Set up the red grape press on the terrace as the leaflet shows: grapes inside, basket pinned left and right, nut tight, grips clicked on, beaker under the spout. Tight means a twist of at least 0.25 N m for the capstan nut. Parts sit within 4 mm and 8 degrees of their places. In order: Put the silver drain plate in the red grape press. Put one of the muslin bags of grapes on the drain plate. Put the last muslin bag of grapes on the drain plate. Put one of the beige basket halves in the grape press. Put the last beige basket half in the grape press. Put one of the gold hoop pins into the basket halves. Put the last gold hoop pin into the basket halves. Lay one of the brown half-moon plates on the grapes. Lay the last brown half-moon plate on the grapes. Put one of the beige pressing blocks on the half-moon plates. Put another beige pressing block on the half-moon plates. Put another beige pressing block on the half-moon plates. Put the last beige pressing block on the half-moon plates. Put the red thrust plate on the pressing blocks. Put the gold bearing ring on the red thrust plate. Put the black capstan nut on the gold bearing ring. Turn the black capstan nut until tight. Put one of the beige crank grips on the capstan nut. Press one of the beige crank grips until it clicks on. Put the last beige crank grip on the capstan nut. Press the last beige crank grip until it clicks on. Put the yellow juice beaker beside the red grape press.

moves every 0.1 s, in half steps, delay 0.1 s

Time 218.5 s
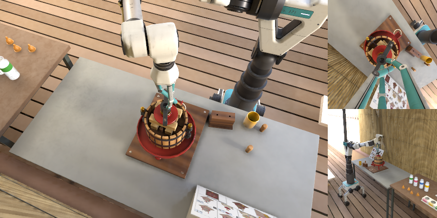C562 R502684356501600498600499492039t500551692i509511712m488506712e482621443

Rt500515489i493497500m507496500
Rt500500501i496498498m504499499
Rt500474518i492493488m503501490
Rt500451524i505497466m498504468
Rt500442518i513501444m491510446
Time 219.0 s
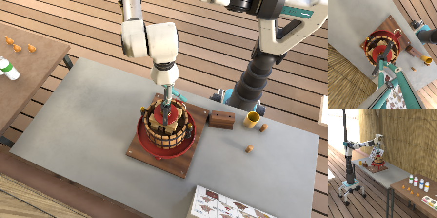C562 R502684356501600498600499492041t500569682i498507710m499496709e482621443

Rt500453507i514502452m487513449
Rt500471503i509502473m487511471
Rt500481504i505503492
Rt500494501i503501494m497502497
Ri501500494m499501499
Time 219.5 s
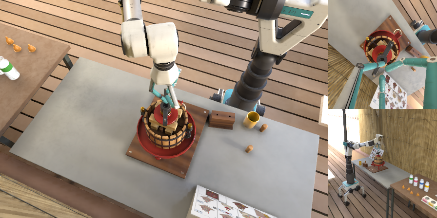C562 R502684356501600498600499492009t500503699i513507652m487507647e482621443

R517502503e501496503
R543510507503500502500i500500499
R559522503
R560534489
R538538472
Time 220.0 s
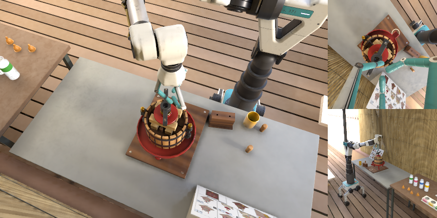C562 R508687356500600500600500492008t500500700i514508646m486508646e482620442

R512534456
R486524450500500500500
R465512449
R445502460
R425498478e498506499
